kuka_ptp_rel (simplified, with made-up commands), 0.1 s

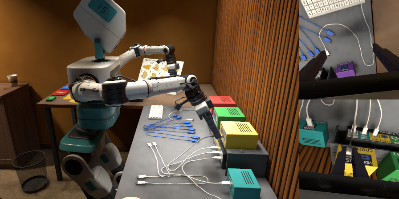R joints 108 49 -106 89 82 -64 43, 637 -286 166, 51 1 -86, -2 100 0, 16. L joints 121 67 -109 108 97 -86 34, 469 340 182, 21 -2 -98, 9 100 0, 128. Torso joints 312. Base. Camera 453 -1187 634, -10 94 -33, 99 10 -2

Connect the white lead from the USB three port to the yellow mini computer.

R: PTP_REL {A1 -0.17, A2 -0.43, A3 0.08, A4 -0.71, A5 -0.17, A6 0.18, A7 -0.21}
R: GRIP(0.0)
L: PTP_REL {A1 -0.04, A2 -0.05, A3 -0.01, A4 -0.09, A5 0.01, A6 0.03, A7 -0.04}
SET_base({forward -0.4, left 0.0, turn_left -0.04})
